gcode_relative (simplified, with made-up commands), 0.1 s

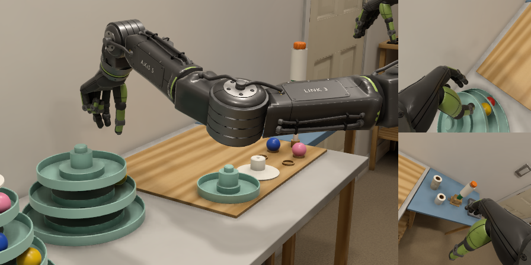R 478 -316 294, 0 0 -100, 100 0 0, 96, tips 15 -12 123, 21 106 124, 4 106 125, -13 107 122, -28 104 102. L 551 507 176, -1 -1 -100, -100 6 1, 47, tips 15 -17 124, 24 -79 125, 6 -79 125, -10 -40 66, -21 -39 59. Base. Camera -483 1141 543, 73 -62 -30, -65 -76 1

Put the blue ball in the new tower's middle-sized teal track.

T2 G91 G1 X4.3 Y-22.6 Z-3.0 A0.1 B0.1 C-0.7 S49.1
T2 M100 (index) 0.0 -1.0 -0.2
